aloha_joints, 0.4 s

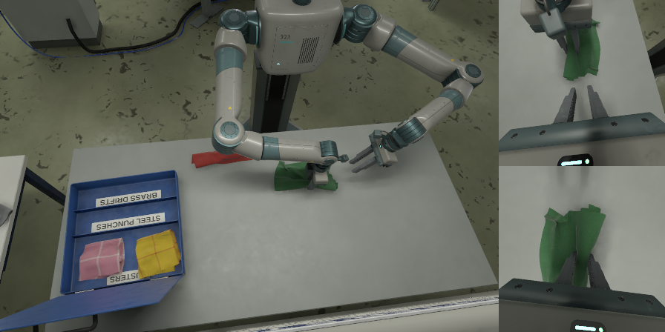R joints 82 12 -97 96 81 -82 0, 558 33 895, 0 0 -100, 100 -9 0, 28. L joints 79 56 -83 116 96 -69 -33, 537 199 981, 0 -42 -91, -100 -1 0, 29. Torso joints 753. Base. Camera 1030 -316 2045, -45 8 -89, 11 99 4
[1.373, 0.983, -1.451, 2.022, 1.677, -1.204, -0.574, 0.22, 1.435, 0.209, -1.694, 1.670, 1.421, -1.435, -0.005, 0.22, 0.753, 0.000, 0.000, 0.000]

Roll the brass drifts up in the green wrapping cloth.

[1.374, 0.983, -1.451, 2.024, 1.677, -1.204, -0.573, 0.22, 1.444, 0.210, -1.688, 1.674, 1.432, -1.444, -0.013, 0.17, 0.753, 0.000, 0.000, 0.000]
